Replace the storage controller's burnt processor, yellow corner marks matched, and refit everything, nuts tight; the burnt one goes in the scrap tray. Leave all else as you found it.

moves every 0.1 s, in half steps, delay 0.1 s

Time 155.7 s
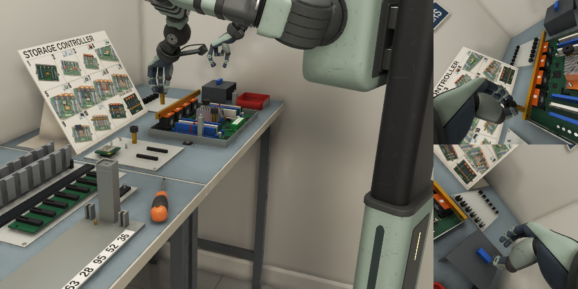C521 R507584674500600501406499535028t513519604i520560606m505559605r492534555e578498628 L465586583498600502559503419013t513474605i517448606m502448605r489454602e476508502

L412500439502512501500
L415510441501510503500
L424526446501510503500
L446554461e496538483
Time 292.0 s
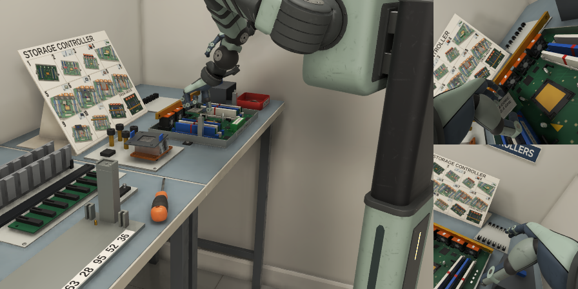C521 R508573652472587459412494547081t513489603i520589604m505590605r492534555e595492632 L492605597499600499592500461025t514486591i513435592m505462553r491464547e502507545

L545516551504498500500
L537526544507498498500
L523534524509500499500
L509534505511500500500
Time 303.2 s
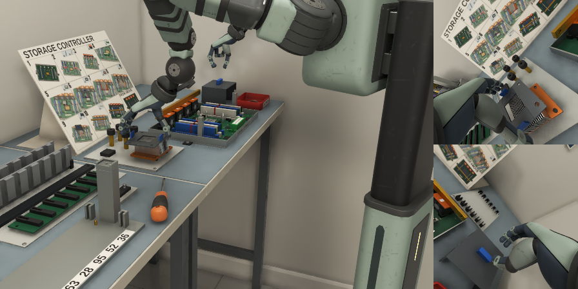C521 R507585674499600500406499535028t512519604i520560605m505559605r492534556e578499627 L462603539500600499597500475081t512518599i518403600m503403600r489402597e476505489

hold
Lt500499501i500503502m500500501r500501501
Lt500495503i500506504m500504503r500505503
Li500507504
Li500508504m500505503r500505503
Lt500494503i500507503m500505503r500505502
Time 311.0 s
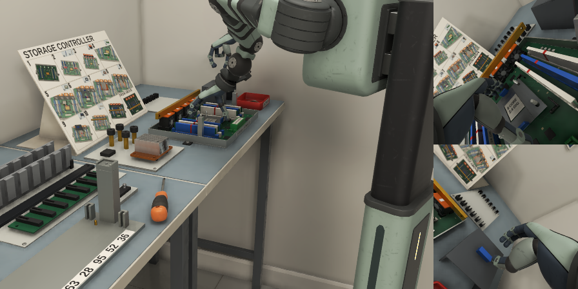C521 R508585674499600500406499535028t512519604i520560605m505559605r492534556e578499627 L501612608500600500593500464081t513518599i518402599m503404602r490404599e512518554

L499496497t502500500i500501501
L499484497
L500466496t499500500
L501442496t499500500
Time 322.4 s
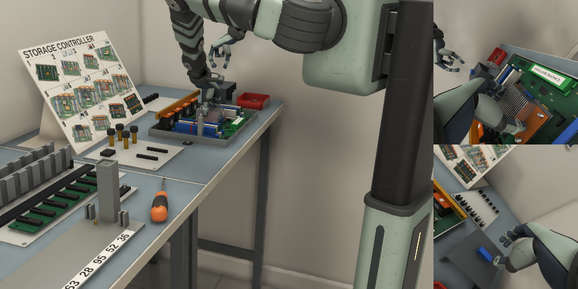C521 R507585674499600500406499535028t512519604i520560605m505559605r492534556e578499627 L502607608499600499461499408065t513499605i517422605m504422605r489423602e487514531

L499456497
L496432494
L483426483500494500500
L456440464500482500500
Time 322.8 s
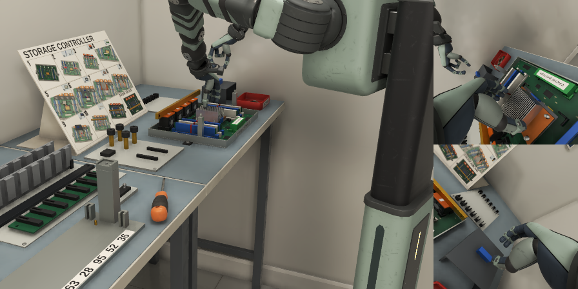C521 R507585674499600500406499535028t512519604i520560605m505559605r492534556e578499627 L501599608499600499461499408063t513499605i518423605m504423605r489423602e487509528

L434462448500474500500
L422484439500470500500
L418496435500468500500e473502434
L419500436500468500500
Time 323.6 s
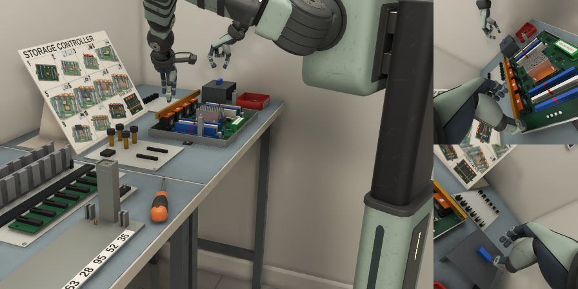C521 R507585674499600500406499535028t512519604i520560605m505559605r492534556e578499627 L471590584500600499502499400063t513499605i518423605m504423605r489423602e479502501

L419500436499468502500
L421498438499468502500e495510457
L421500438500468500500e495514462
L421504436500468500500e495516468
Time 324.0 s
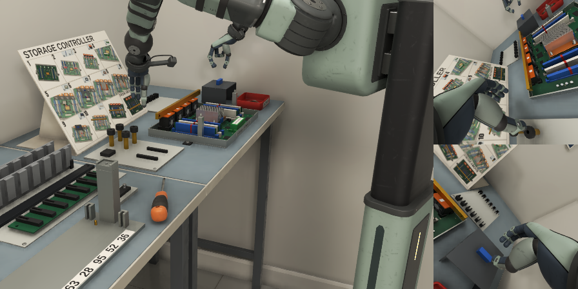C521 R507585674499600500406499535028t512519604i520560605m505559605r492534556e578499627 L453590570500600499526499404063t513499605i518423605m504423605r489423602e477503490

L427514443498472499500e495520479
L444538456498478499500
L464550470500484500500
L484544486
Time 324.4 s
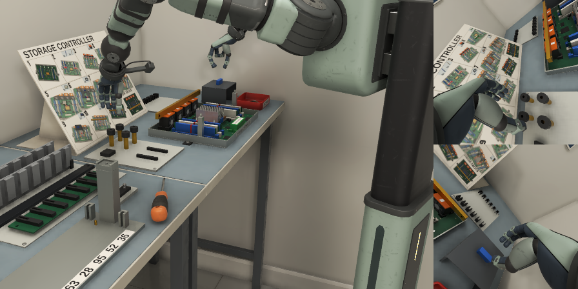C521 R507585674499600500406499535028t512519604i520560605m505559605r492534556e578500627 L437595558501600499546498411063t513499605i518423605m504423605r489423602e476507485

L500528496499498502500
L504510500
L504500500
hold
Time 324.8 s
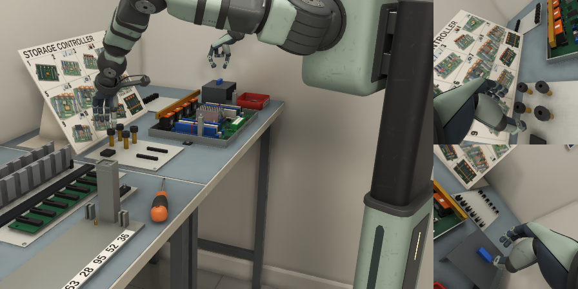C521 R507585674499600500406499535028t512519604i520560605m505559605r492534556e578499627 L435602556501600498549498413063t513499605i518423605m504423605r489423602e475511485

hold
L503510499t500498500i500503500m500503500r500504500
L504522500502500501500t500494500i500506500m500507500r500508500
L506528500t500491500i500509500m500510500r500511500
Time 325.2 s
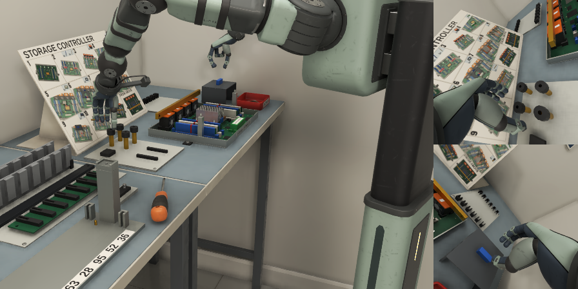C521 R507585674499600500406499535028t512519604i520560605m505559605r492534556e578500627 L435602556500600498549498413062t513498605i518424605m504424605r489423602e475512486

L504524501t500489500i500511500m500511500r500511500
L504514500t500490500i500511500m500510500r500505500
Lt500491500i500505500m500505500r500505500
L503498499t500497500i500504500m500504500r500504500
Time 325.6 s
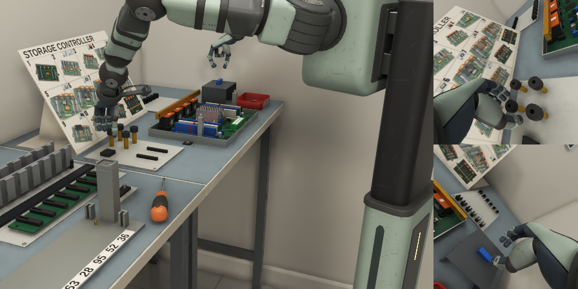C521 R507585674499600500406499535028t512519604i520560605m505559605r492534556e578500627 L435608556500600499549499413040t513488605i518435606m504436606r489435602e474515487

Lt500497500
Lt500496499i500505499m500503499r500505500
Lt500498500i500503500m500503500r500502500
Lt500495500i500505500m500505500r500504500
Li500504500r500504500
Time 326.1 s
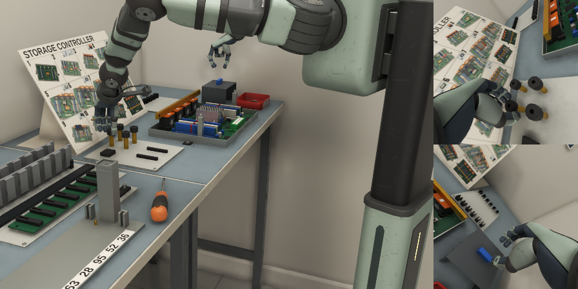C521 R507585674499600500406499535028t512519604i520560605m505559605r492534556e578499627 L435608556500600499549499413028t513481604i518441605m504440605r489441602e474515487

Lt500495500i500505500m500505500r500504500
Lt500495500i500505500m500505500r500504500
Lt500495500i500505500m500505500r500504500
Lt500495500i500505500m500505500r500504500
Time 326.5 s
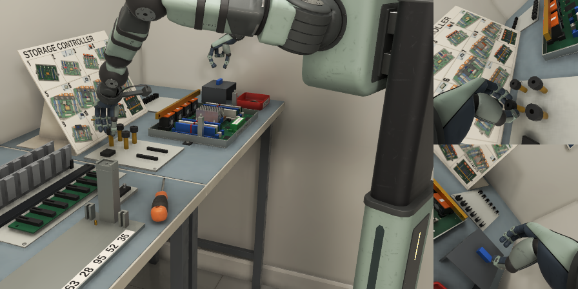C521 R507585674499600500406499535028t512519604i520560605m505559605r492534556e578500627 L435608556500600499549499413018t513477605i518446605m504446605r489445602e474515487

Lt500497499i500502499m500501499r500505500
Lt500490497i499504499m500502499r500506500
Lt501483494i499507497m500503498
Lt501482494i499509497m500505498
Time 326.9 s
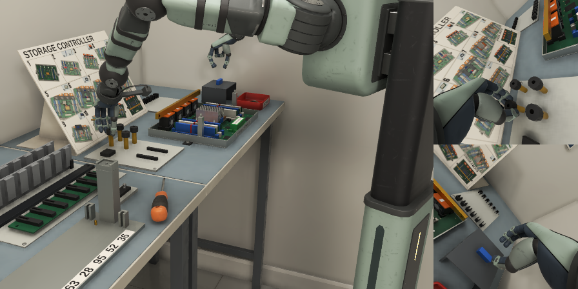C521 R507585674499600500406499535028t512519604i520560605m505559605r492534556e578500627 L435608556500600499549499413016t513476605i518448605m504448605r489451602e474515487

L503496499i499510496m500507497
L503482499r500501500
L503464499
L502440501i500510497
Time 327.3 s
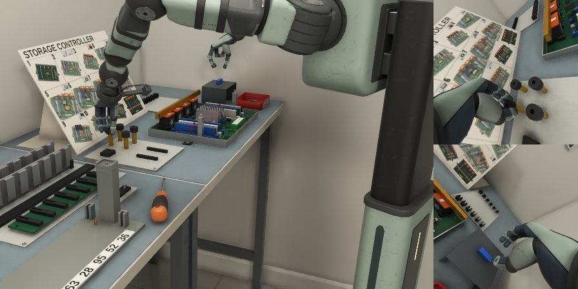C521 R507585674499600500406499535028t512519604i520560605m505559605r492534556e578500627 L435606556500600499549499413013t513474604i517448605m503447605r489453602e474514487

L506422502
L524414511
L547420524
L569448539e509470510
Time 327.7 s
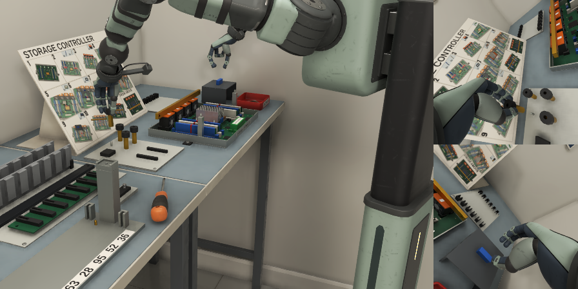C521 R507585674499600500406499535028t512519604i520560605m505559605r492534556e578499627 L437591558500600499549499413013t513474604i518449605m503448605r489454602e477505483

L587478547
L594494552
L595496555
L596498553
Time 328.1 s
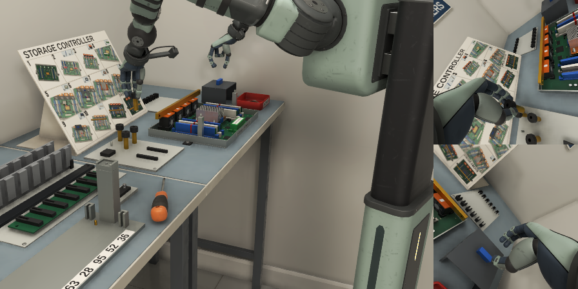C521 R507585674499600500406499535028t512519604i520560605m505559605r492534556e578500627 L454584567500600499549499413013t513474604i518449605m503448605r489454602e479499487

L596498551
L596498551
L594500550e516494572
L596500551
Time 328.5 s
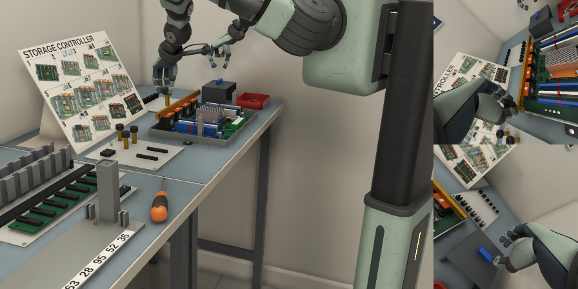C521 R507585674499600500406499535028t512519604i520560605m505559605r492534556e578500627 L474584579500600499549500413013t513474604i518449605m503448605r489454602e482494501

L593500550
L594502550
L589510546
L567538533
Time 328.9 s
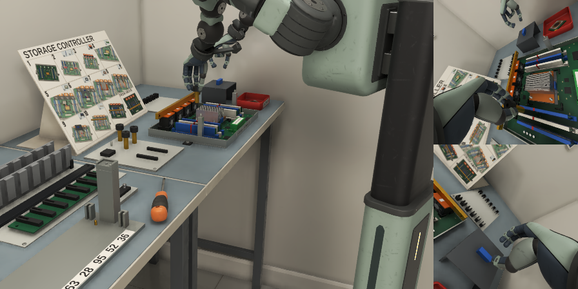C521 R507585674499600500406499535028t512519604i520560605m505559605r492534556e578500627 L494585591499600499549500413013t513474604i518449605m503448605r489454602e488493519

L540562519
L517560506
L503542499
L500520496
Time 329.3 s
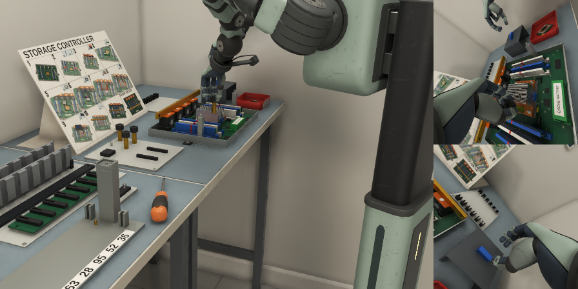C521 R508585674499600500406499535028t512519604i520560605m505559605r492534556e578500627 L505595597499600499549500413013t513474604i518449605m503448605r489454602e493499532

hold
hold
hold
hold
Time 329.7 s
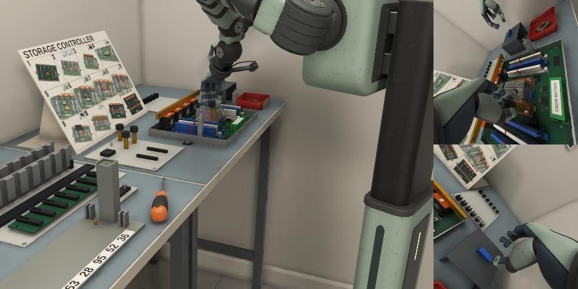C521 R508585674499600500406499535028t512519604i520560605m505559605r492534556e578499627 L504598596499600499549500413013t513474604i518449605m503448605r489454602e493501533

hold
L500498496
L500498496
L500500496
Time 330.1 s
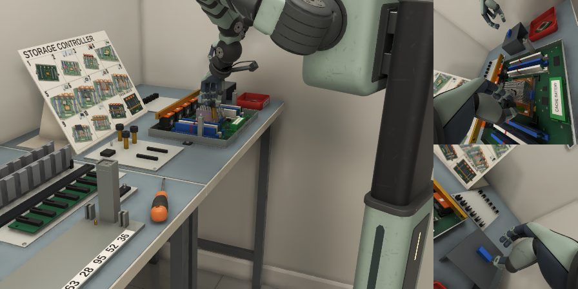C521 R507585674499600500406499535028t512519604i520560605m505559605r492534556e578500627 L504598596499600499549500413013t513474604i518449605m503448605r489454602e493501533

hold
hold
hold
L504502495505500504500
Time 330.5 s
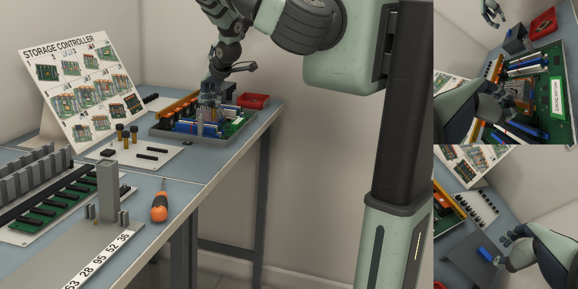C521 R508585674499600500406499535028t512519604i520560605m505559605r492534556e578499627 L504598596499600499549500413013t513474604i518449605m503448605r489454602e493501532

L507506494511500506500e495516502
L507506494509500505500
L501504496
L501506498
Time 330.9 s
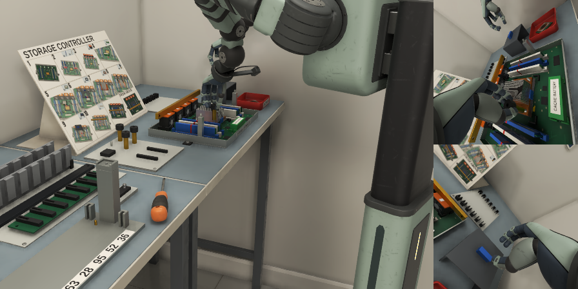C521 R508585674499600500406499535028t512519604i520560605m505559605r492534556e578499627 L505600596496600504549506413013t513474604i518449605m503448605r489454602e492503533

L501508498
L501508496
L501506496500502500500
L501504496500518500500
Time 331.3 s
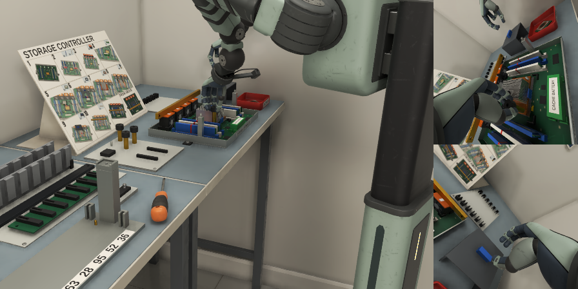C521 R508585674499600500406499535028t512519604i520560605m505559605r492534556e578500627 L505602596496600504549506413013t513474604i518449605m503448605r489454602e492504533

L500500496500540500500
L500500494500564500500
L498498493502582501500
L498498493502592501500e470516455
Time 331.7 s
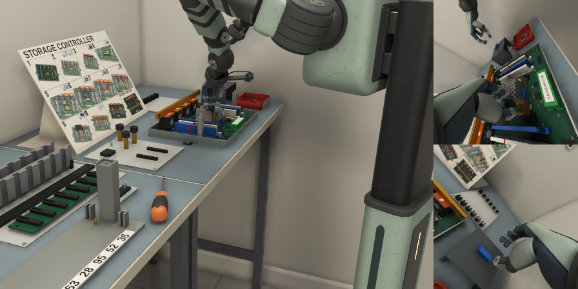C521 R508585674499600500406499535028t512519604i520560605m505559605r492534556e578499627 L505602596498600505515505401013t513474604i518449605m503448605r489454602e487504527

L498498495502588501500
L498498495500554500500
L500498496500520500500
hold
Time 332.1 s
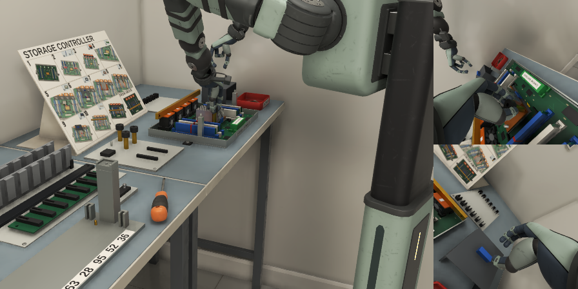C521 R507585674499600500406499535028t512519604i520560605m505559605r492534556e578500627 L505602595500600506465505406013t514474604i518448606m503448605r489454602e483506521

hold
Lt500489497i499509497m501506498
Lt500496499i500503499m500502499
Lt500501500i500499500m500499500
Lr500499500
Lt500501500i500499500m500499500r500498500
Lt500501500
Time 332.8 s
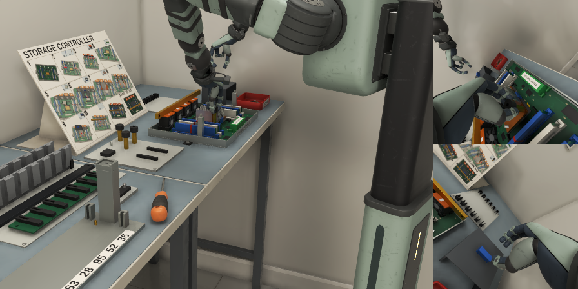C521 R508585674499600500406499535028t512519604i520560605m505559605r492534556e578499627 L505602595500600506465506407017t514475604i518446606m503445606r489454602e483506520

Lt500503500i500498500m500498500r500496500
Lt500507500i500493499m500494499r500491500
Li500492499m500493499r500490500
L501498498t499504500i500495499m500495499r500489500
Li500499500m500499500
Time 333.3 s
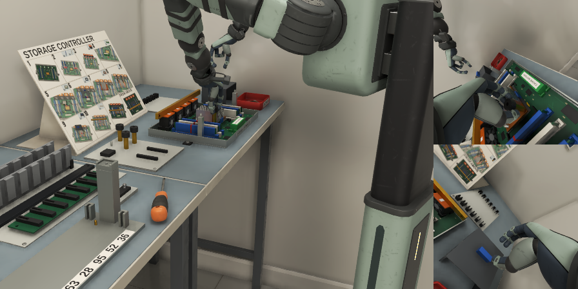C521 R507585674499600500406499535028t512519604i520560605m505559605r492534556e578499627 L505602595500600506465505406027t513480604i518440605m503441605r489446602e483506520

hold
hold
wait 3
L503500499
hold
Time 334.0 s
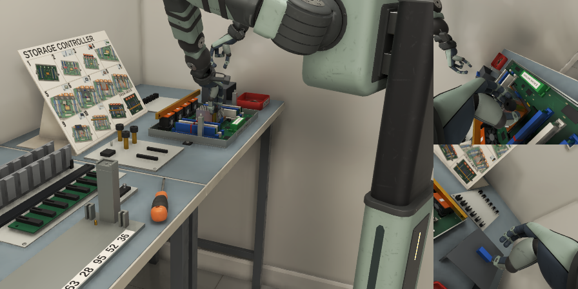C521 R507585674499600500406499535028t512519604i520560605m505559605r492534556e578500627 L505602595500600506465505406030t513482604i518439605m503439605r489439602e483506520

hold
hold
L487496506490500492500
L473492509481502487500
L472494494
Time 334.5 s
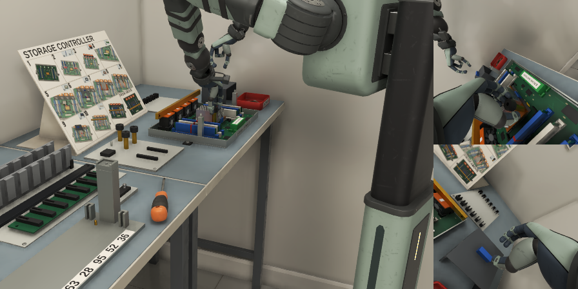C521 R508585674499600500406499535028t512519604i520560605m505559605r492534556e578500627 L504602596503600503465503406030t513482604i518439605m503440605r489439602e484506521

L485498473496500499500
L530498460
L576498462
L574500496i500509499
